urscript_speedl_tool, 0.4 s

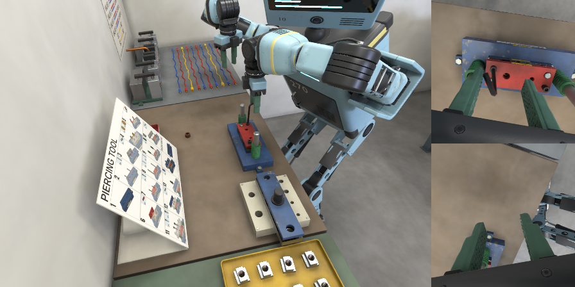R 25 464 1033, -1 100 -1, 75 1 66, 44. L 106 521 790, 1 100 1, 10 0 -100, 50. Camera 681, -5 66 75, 100 7 0

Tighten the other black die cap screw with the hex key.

speedl(in_tool([0.000, 0.000, 0.000, 0.00, 0.00, 0.00]), a=5) # right
rq_move(154) # right
speedl(in_tool([0.010, 0.038, 0.000, 0.00, 0.00, 0.00]), a=5) # left
rq_move(141) # left
